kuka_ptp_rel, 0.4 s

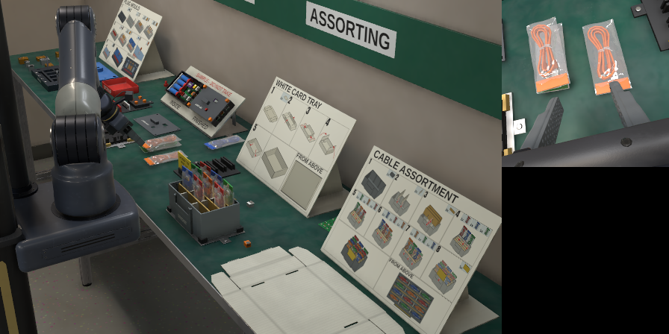R joints -69 64 73 -56 43 109, 382 492 80, 61 1 -79, 4 -100 2, 58. Torso joints 581. Base. Camera -359 -1503 1000, 45 78 -44, 86 -51 0

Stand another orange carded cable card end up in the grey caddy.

PTP_REL {A1 -3.47, A2 8.24, A3 -10.78, A4 -7.52, A5 6.35, A6 6.28}
